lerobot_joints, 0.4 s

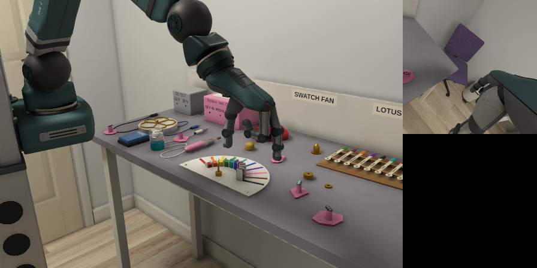R joints 69 28 95 20 0, 295 -578 1022, 0 0 -100, 36 -93 0, 58, tips 15 -3 124, 15 96 125, 6 44 74. Torso joints 624. Base. Camera -68 -1092 1273, 44 84 -34, 88 -48 -5
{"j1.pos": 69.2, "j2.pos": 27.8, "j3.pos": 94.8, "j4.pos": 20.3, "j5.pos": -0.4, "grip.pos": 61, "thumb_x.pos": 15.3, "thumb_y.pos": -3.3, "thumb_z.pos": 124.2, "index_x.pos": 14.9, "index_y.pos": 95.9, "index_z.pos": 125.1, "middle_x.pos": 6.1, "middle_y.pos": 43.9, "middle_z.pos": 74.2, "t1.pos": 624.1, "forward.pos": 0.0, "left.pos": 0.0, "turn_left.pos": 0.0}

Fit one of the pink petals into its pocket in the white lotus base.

{"j1.pos": 66.9, "j2.pos": 29.9, "j3.pos": 91.0, "j4.pos": 23.4, "j5.pos": -4.4, "grip.pos": 31, "thumb_x.pos": 15.3, "thumb_y.pos": 17.5, "thumb_z.pos": 124.4, "index_x.pos": 15.0, "index_y.pos": 76.0, "index_z.pos": 125.5, "middle_x.pos": 6.1, "middle_y.pos": 43.9, "middle_z.pos": 74.0, "t1.pos": 624.1, "forward.pos": 0.0, "left.pos": 0.0, "turn_left.pos": 0.0}
